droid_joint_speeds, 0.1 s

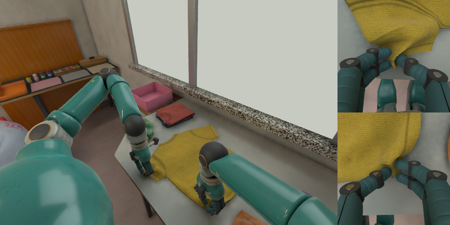R joints 135 79 -97 130 -80 74 -13, 419 -178 25, -1 1 -100, -1 -100 -1, 6, tips 0 -12 145, 12 11 146, -12 11 146. L joints 134 59 -89 138 -82 75 16, 340 75 23, 0 -1 -100, 0 -100 1, 7, tips 0 12 145, 12 -12 146, -12 -11 146. Torso joints 274. Base. Camera 166 -349 598, 50 66 -56, 77 -64 -8

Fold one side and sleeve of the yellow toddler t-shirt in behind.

[0.00, 0.00, 0.00, 0.00, 0.00, 0.00, 0.00, 0.86, 0.000, 0.000, 0.000, 0.000, 0.000, 0.000, 0.000, 0.010, -0.002, 0.00, 0.00, 0.00, 0.00, 0.00, 0.00, 0.00, 0.86, 0.000, 0.020, 0.002, 0.000, 0.000, 0.000, 0.000, -0.015, 0.000, 0.000, 0.000, 0.000, 0.00]
